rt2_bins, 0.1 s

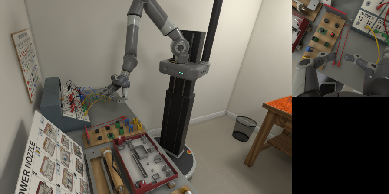R 486 -183 150, 47 -1 -88, -3 -100 -1, 20, tips 0 -23 158, 30 125 157, 0 20 160, -30 125 157. Base. Camera 1078 494 609, -73 -54 -43, -62 79 6

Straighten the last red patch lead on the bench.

0 124 129 123 125 130 142 222 128 128 128 128 128 128 128 128 128 128 128 128 128 128 128
